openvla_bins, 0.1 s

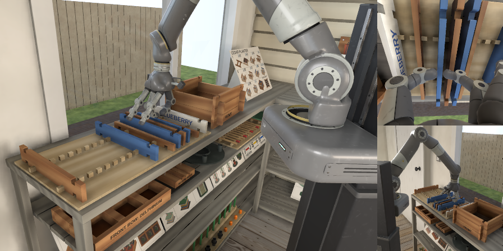R -113 -38 1037, -9 94 34, -58 23 -78, 12, tips 0 -18 158, 30 124 157, 0 17 161, -30 124 157. Base. Camera 448, 6 -92 -39

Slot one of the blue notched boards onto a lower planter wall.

128 131 129 128 128 128 21 128 128 128 128 128 128 128 128 128 128 128 128 128 128 128
